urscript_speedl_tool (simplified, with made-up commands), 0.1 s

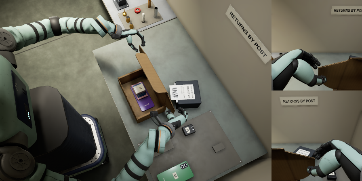R 134 840 254, -5 71 71, 100 0 7, 30, tips 12 18 104, 18 61 105, 4 61 105. L -8 841 568, 49 71 -51, -72 0 -70, 30, tips 12 -18 105, 18 -60 105, 4 -61 105. Base. Camera 1019, -3 92 38, 100 3 0

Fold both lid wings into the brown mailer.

right: speedl(in_tool([0.006, -0.003, 0.012, 0.00, 0.00, 0.00]), a=5)
right: rq_move(159)
right: set_thumb([0.000, 0.000, 0.000])
right: set_index([0.000, 0.000, 0.000])
right: set_middle([0.000, 0.000, 0.000])
left: speedl(in_tool([0.002, 0.003, 0.011, 0.00, 0.00, 0.00]), a=5)
left: rq_move(160)
left: set_thumb([0.000, 0.000, 0.000])
left: set_index([0.000, 0.000, 0.000])
left: set_middle([0.000, 0.000, 0.000])
set_base([0.000, 0.000, 0.00])
